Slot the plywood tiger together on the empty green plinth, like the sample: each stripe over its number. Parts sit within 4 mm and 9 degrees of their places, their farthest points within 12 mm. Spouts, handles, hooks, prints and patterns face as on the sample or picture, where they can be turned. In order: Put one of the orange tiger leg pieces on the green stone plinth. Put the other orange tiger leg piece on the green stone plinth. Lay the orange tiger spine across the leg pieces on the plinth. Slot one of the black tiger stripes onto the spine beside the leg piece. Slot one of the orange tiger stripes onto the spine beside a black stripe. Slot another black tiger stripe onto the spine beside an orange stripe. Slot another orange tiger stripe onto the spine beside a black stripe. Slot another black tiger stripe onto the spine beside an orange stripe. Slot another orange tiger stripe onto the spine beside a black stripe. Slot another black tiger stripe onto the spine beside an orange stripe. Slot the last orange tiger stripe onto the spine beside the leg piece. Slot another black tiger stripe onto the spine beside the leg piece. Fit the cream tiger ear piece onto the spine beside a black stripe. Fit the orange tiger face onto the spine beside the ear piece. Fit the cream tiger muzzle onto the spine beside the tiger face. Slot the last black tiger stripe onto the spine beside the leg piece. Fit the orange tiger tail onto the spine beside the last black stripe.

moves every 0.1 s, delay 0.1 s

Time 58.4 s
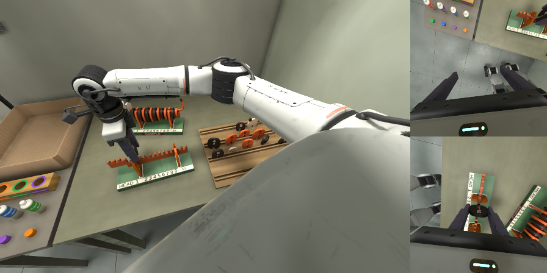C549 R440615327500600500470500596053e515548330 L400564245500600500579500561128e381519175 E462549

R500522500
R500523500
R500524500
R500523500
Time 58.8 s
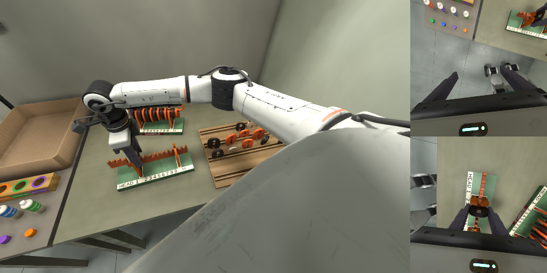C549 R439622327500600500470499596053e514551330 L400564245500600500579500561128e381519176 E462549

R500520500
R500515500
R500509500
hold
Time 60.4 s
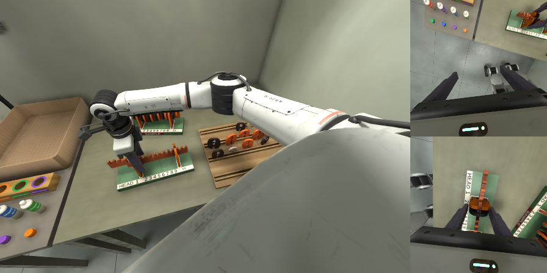C549 R440625327500600501470499596063e515553329 L400564245500600500579500561128e381519175 E462549

R501466501500500500506
R505467502500499499500
R511472504500498499500
R525480508499496500500
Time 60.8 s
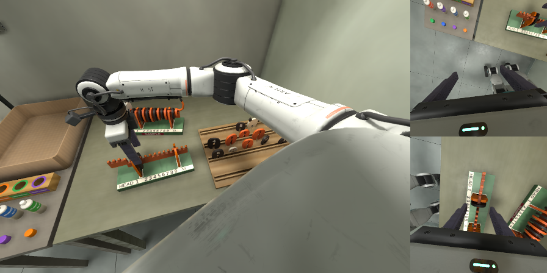C549 R442611327500600501469499595069e517546332 L400564245500600500579500561128e381519175 E462549

R539488513499493500500
R547496516500489500500
R549501517500485500500
R548504516499482499500
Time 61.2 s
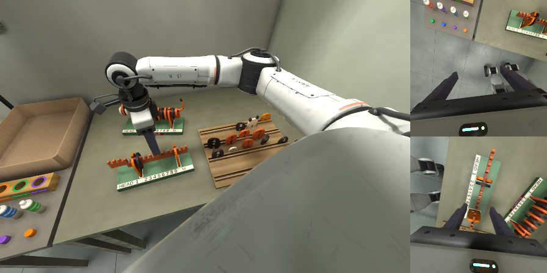C549 R458608333499600501457499590069e531545337 L400564245500600500579500561128e381519175 E462549

R546505515499481499500
R545505515500481499500
R545505515500482499500
R545505515500482499500
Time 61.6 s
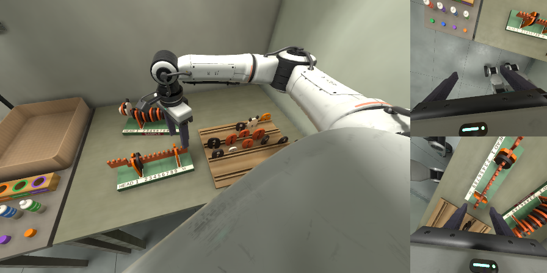C549 R482610341499600501430499572069e557545339 L400564245500600500579500561128e381519175 E462549

R545505515500481499500
R545505515499481499500
R544505515499481499500
R544505516500481499500
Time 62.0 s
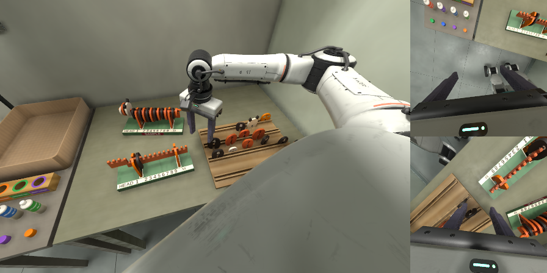C549 R502613347499600500412500548069e576544336 L400564245500600500579500561128e381519175 E462549

R545505516500481500500
R545505515500481500500
R545505515500481499500
R545505515500481499500
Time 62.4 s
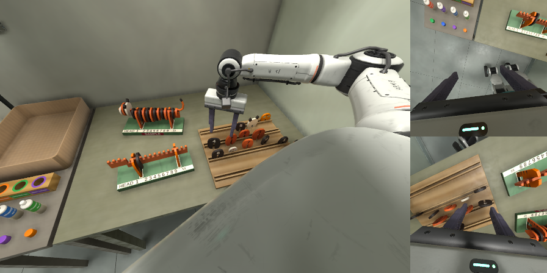C549 R519615353499600500403499525069e589543330 L400564245500600500579500561128e381519175 E462549

R545505516500481500500
R545505516500482500500
R547505516500482499500
R548506516500484499500
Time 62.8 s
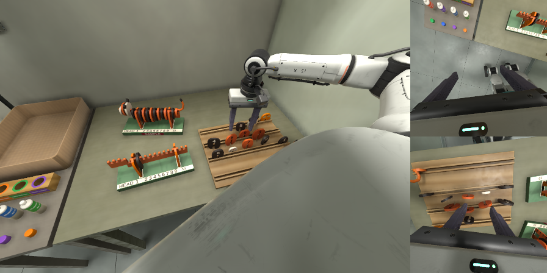C549 R540617360499600500400499496069e601540321 L400564245500600500579500561128e381519175 E462549

R547507516500487500500
R540507514501492500500
R531509511501496499500
R519510506500498499500
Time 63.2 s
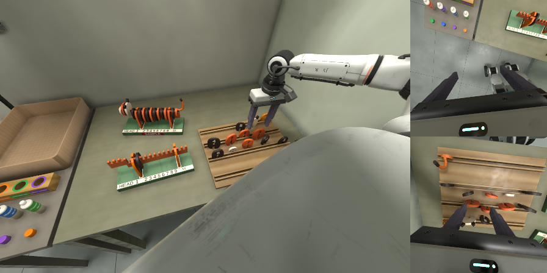C549 R560620367500600500402500479069e610536313 L400564245500600500579500561128e381519175 E462549

R511509503
R504505502
R501502501
hold
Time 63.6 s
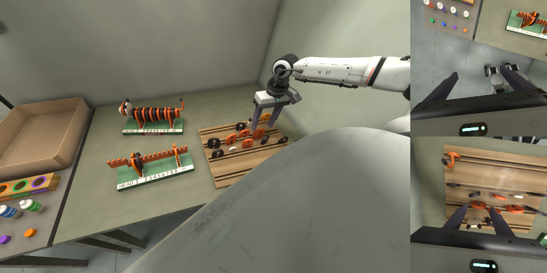C549 R563623368500600500402500479069e610536313 L400564245500600500579500561128e381519175 E462549

hold
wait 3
R500506500
R500513499
R500520499
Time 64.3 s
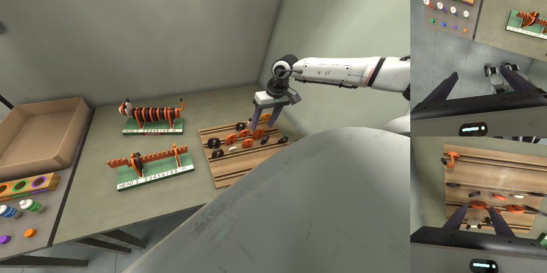C549 R563625368500600500402500479069e610537313 L400564245500600500579500561128e381519175 E462549

R500523500
R500523501
R500521501
R500516500
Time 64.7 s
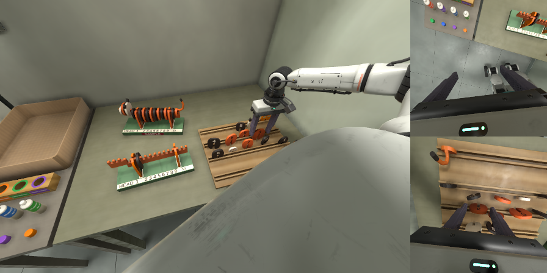C549 R563635368500600500402500479069e608539315 L400564245500600500579500561128e381519175 E462549

R500510500
R500505500
hold
hold
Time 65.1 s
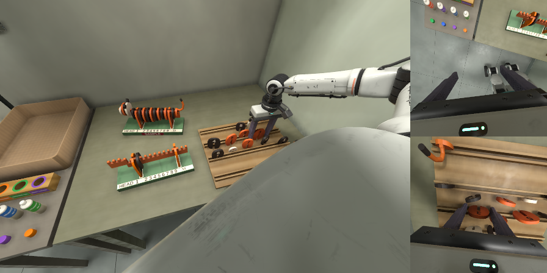C549 R563639368500600500402500479069e607540316 L400564245500600500579500561128e381519175 E462549

R500499500500500501460
R500499500500500501460
R500500500500500500460
R500500500500500500460
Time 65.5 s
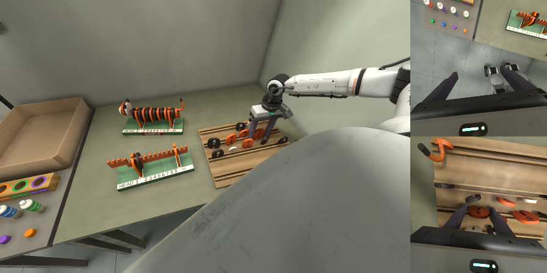C549 R563639368499600500402499479057e607540316 L400564245500600500579500561128e381519175 E462549

R500500500500500500490
R500500500500500500490
R500500500500500500490
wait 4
R500494500
R500486500
R500477500
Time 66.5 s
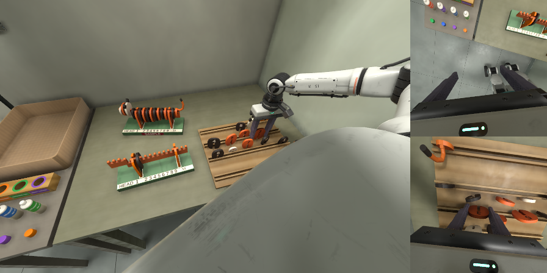C549 R563636368499600500402499479057e608539315 L400564245500600500579500561128e381519175 E462549

R498471499
R492469497500501500500
R483471494500503499500
R469475490500507500500
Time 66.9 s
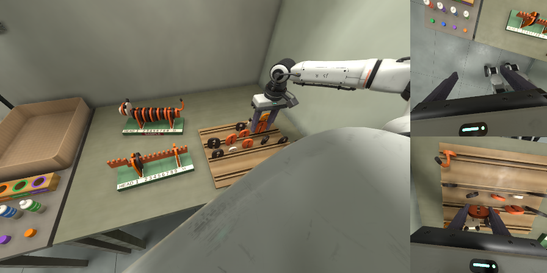C549 R559623367500600501402500481057e609537314 L400564245500600500579500561128e381519175 E462549

R458481486499510500500
R455486484499514500500
R455491484499517500500e481504518 Le500501500
R456493485500518501500
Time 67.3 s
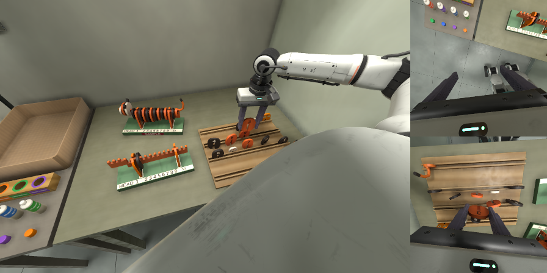C549 R542616361500600500400500498057e605539318 L400564245500600500579500561128e381519175 E462549

R456494486500518501500
R457496485500518500500
R457496486500518500500
R457495486500518501500
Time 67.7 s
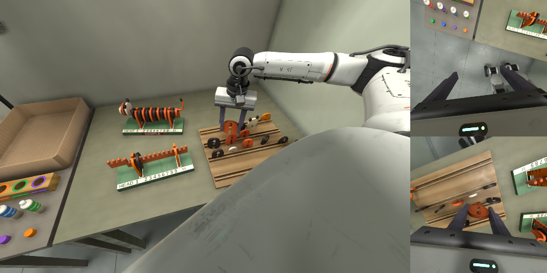C549 R521613354500600500404500529057e591541329 L400564245500600500579500561128e381519175 E462549

R457495485500518501500
R458495485500518501500
R458495486500519501500
R458495486500519500500e461500513
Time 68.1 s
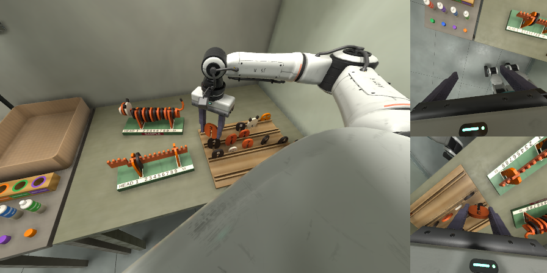C549 R502611347500600500416499555057e576544336 L400564245500600500579500561128e381519176 E462549

R457496486500518500500
R457495486500518501500
R457495485500518501500
R457495485500518501500
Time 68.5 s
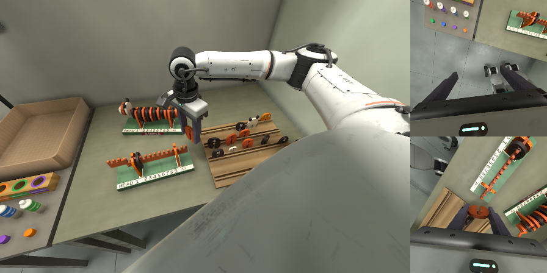C549 R482609341500600500435500576057e558544340 L400564245500600500579500561128e381519176 E462549

R457495485500518501500
R457495485501518501500
R455495485501518500500
R453495485500515500500
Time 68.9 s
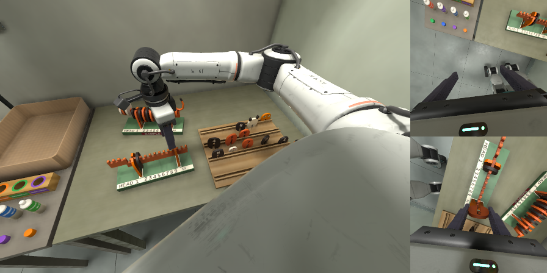C549 R463607334500600501458499591057e537544339 L400564245500600500579500561128e381519176 E462549

R454496485500511501500
R461499487501507501500
R471502490501504501500
R481506493
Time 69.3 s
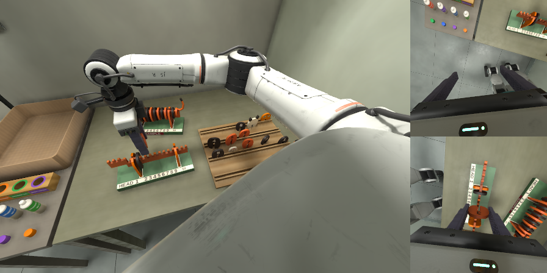C549 R446606328500600501470499595057e520544334 L400564245500600500579500561128e381519176 E462549

R490507497
R496505499
hold
hold
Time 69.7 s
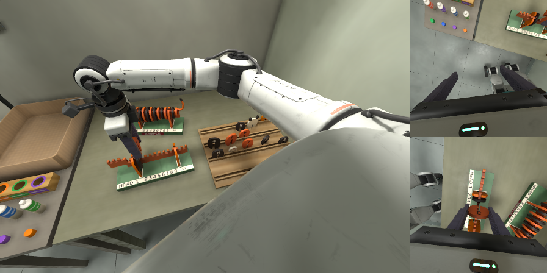C549 R443608327499600501470499595057e518545333 L400564245500600500579500561128e381519176 E462549

hold
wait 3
R500505500
R500511500
R500516500
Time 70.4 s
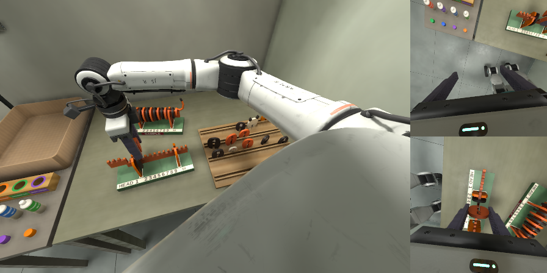C549 R443610327500600501470499595057e518546332 L400564245500600500579500561128e381519176 E462549

R500517500
R500518500
R500519500500501500500
R500520500
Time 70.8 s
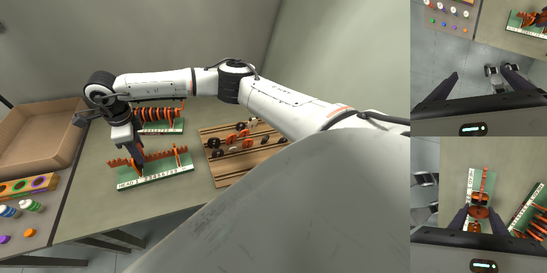C549 R443618328499600501470499595057e518549332 L400564245500600500579500561128e381519176 E462549

R500521500
R500521500
R500520500
R500517500
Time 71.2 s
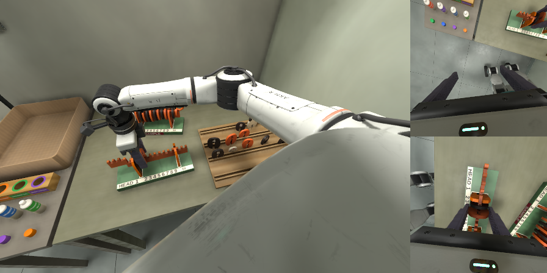C549 R443626328500600501471499596057e518553331 L400564245500600500579500561128e381519176 E462549

R500513500
R500508500
hold
hold
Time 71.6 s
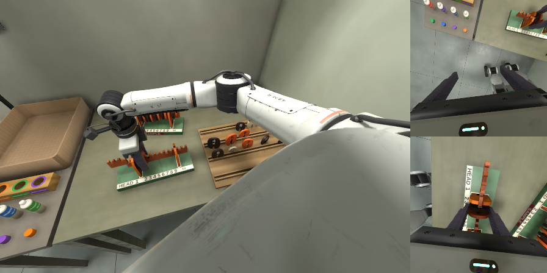C549 R443628328500600501471499596057e517554331 L400564245500600500579500561128e381519176 E462549

R500502500500499500510
R500500500
hold
hold
hold
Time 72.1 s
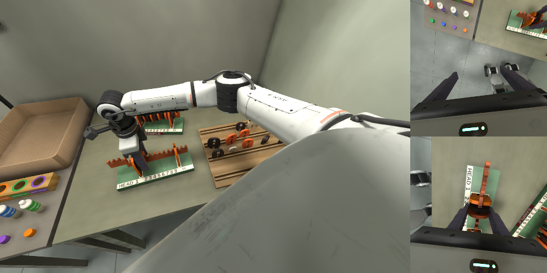C549 R443628328500600501470499595066e518554331 L400564245500600500579500561128e381519176 E462549

hold
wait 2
R500493500
R500484500
R500474500
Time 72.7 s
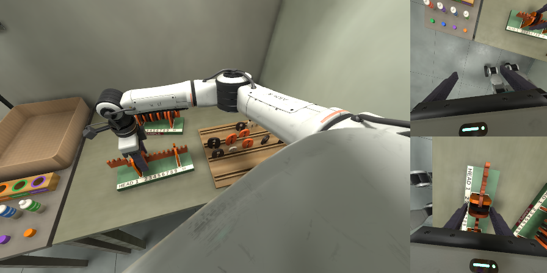C549 R443625328500600501470499595067e518552331 L400564245500600500579500561128e381519176 E462549

R501469500
R503471501
R507477503499499499500
R518486507499495499500
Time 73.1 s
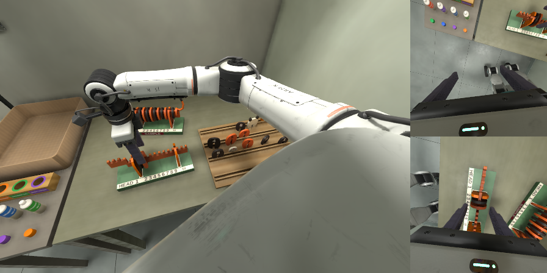C549 R444613328500600501469499595067e519547333 L400564245500600500579500561128e381519176 E462549

R529493512500491500500
R532499514500486500500
R531502513500483500500
R529504512499482499500
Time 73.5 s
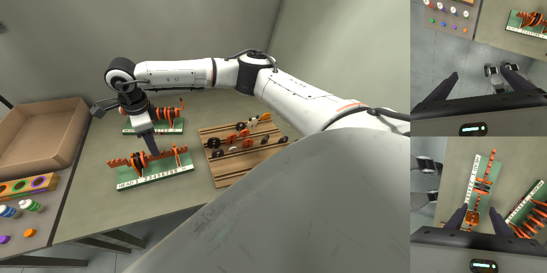C549 R457611334499600501451498587067e533546338 L400564245500600500579500561128e381519175 E462549

R528505512499482499500
R528505512500482499500
R528504512500482500500
R527504512500482500500
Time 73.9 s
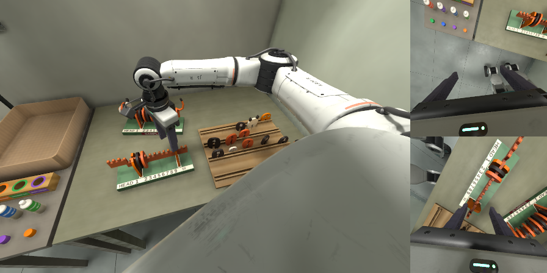C549 R470613339499600501429499570067e546546339 L400564245500600500579500561128e381519176 E462549

R527504511500481499500
R528504511500481499500
R528504512500482500500
R528505512499482500500
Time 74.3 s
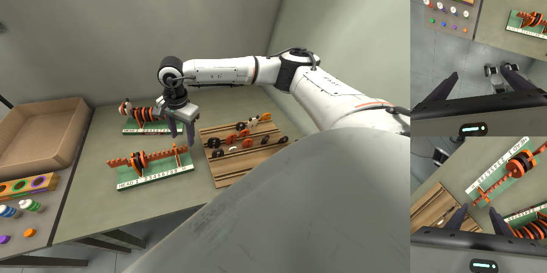C549 R481615343499600501413499550067e555546340 L400564245500600500579500561128e381519176 E462549

R528505512499482499500
R528504512500482499500
R528504511500482500500
R529505512500482500500
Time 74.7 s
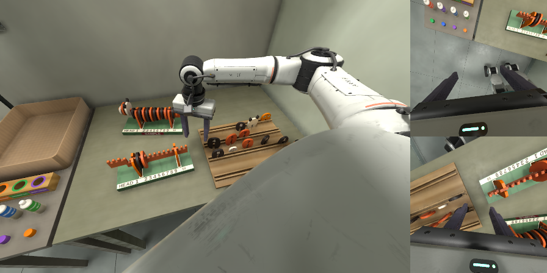C549 R495617349499600500402499520067e570545337 L400564245500600500579500561128e381519176 E462549

R530506513500483499500
R529508512500487499500
R526509511500492500500
R518510508500496500500
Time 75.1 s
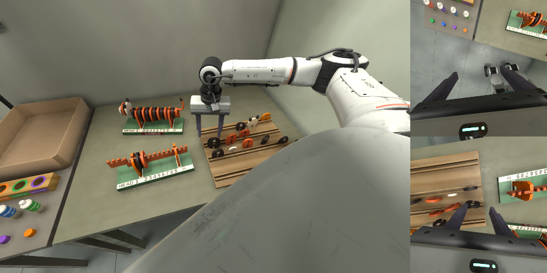C549 R508620355500600500400500500067e580545334 L400564245500600500579500561128e381519176 E462549

R510509504
R504506502
R501502501
hold
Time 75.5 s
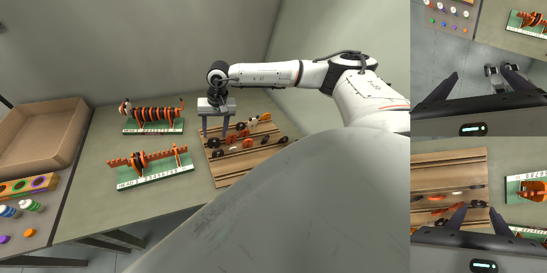C549 R510623356500600500400500499067e581545333 L400564245500600500579500561128e381519176 E462549

hold
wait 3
R499506500
R499513500
R500519500
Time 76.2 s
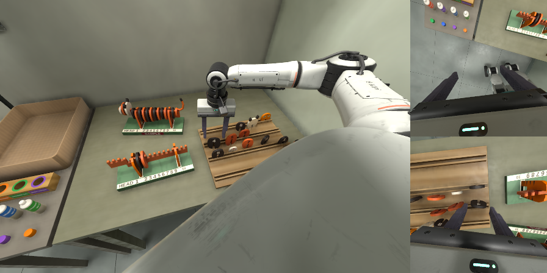C549 R510626356500600500400500499067e581546334 L400564245500600500579500561128e381519176 E462549

R500523500e498504500
R500524500e495504501
R500521500
R500516499
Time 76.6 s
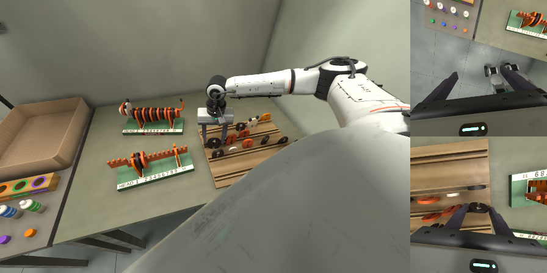C549 R510636356500600500400500499067e579549334 L400564245500600500579500561128e381519175 E462549

R500510500
hold
R500501500
R499500500500499500460
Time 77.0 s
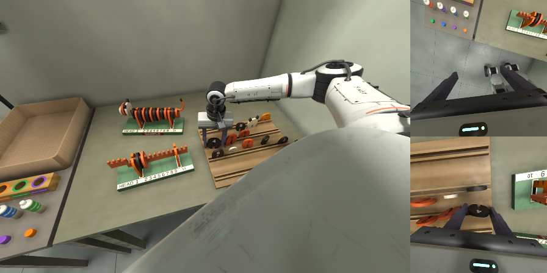C549 R510639356500600500400500499067e579550334 L400564245500600500579500561128e381519175 E462549

R500500500500499500460
R500500500500500500460
hold
hold
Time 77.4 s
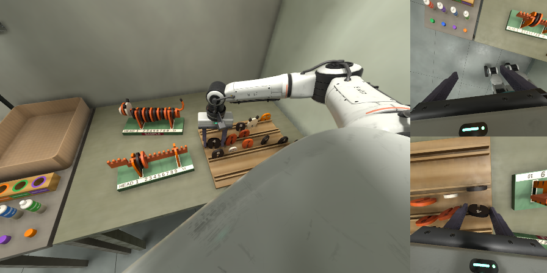C549 R510639356500600500400500499057e579550334 L400564245500600500579500561128e381519175 E462549

R500500500500500500490
R500500500500500500490
R500500500500500500490
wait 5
R500493500
R499486500
R497478499500501500500
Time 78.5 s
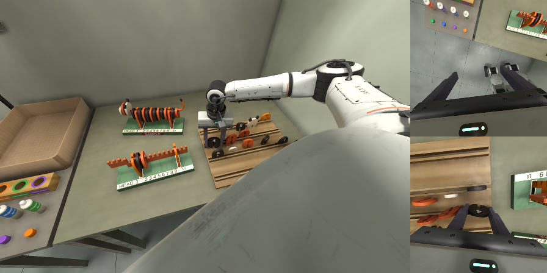C549 R510636356500600500400500499057e579549334 L400564245500600500579500561128e381519175 E462549

R493472496500503500500
R484470492500508500500
R475472489500513500500
R473477489500516499500
